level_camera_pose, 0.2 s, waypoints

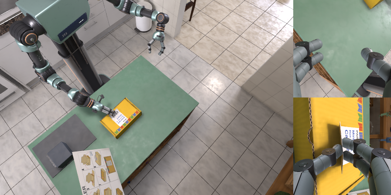R -247 1150 399, 78 59 -22, 46 -78 -43, 0, tips 0 -6 145, 12 6 146, -12 6 146. L 49 1063 844, -22 71 -67, -94 -33 -4, 59, tips 0 39 146, 12 -38 146, -12 -38 147. Base. Camera 1251, -1 91 41, 100 1 0
R438787350578559478546422457000t500500500i500500500m500500500 L512766461478571433406467496059t500500500i500500500m500500500 B500500500

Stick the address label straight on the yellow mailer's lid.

R439787349573566483552430451000t500499500i500501500m500501500 Li500499500
